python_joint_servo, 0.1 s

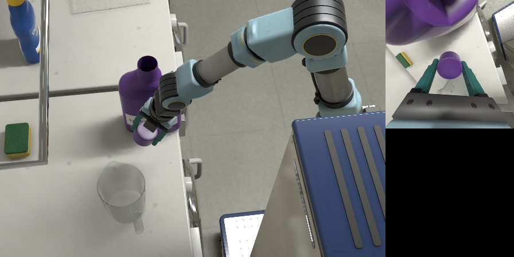R joints 16 13 6 124 -12 23 -54, 635 -230 140, 33 -11 -94, -75 57 -33, 57. Torso joints 652. Camera 610 487 1402, -7 -49 -87, -99 12 1
arm.servo_j([0.281, 0.234, 0.111, 2.165, -0.204, 0.401, -0.949])
arm.gripper.move(0.057)
torso.move(0.652)

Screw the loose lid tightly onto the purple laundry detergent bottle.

arm.servo_j([0.296, 0.164, 0.132, 2.184, -0.251, 0.383, -1.049])
arm.gripper.move(0.044)
